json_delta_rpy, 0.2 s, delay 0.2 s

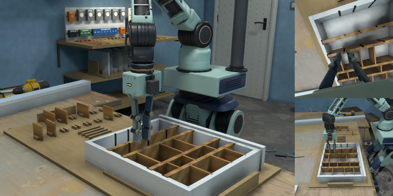R 537 202 903, 1 0 -100, -100 1 -1, 24. Base. Camera 1201 867 1268, -69 -67 -26, -70 72 1

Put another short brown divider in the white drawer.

{"arm": {"position": {"x": -27.0, "y": -49.9, "z": -0.1}}}
